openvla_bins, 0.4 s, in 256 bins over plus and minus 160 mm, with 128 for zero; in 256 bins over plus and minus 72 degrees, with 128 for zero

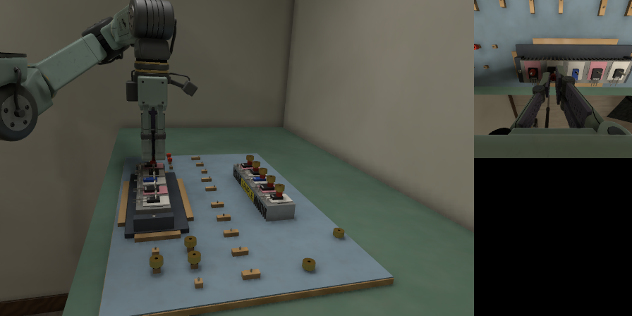R -168 -15 670, -6 95 30, 26 30 -92, 9. Base. Camera 292, 5 -95 -29

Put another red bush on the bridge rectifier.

128 130 128 128 128 128 15 128 128 128
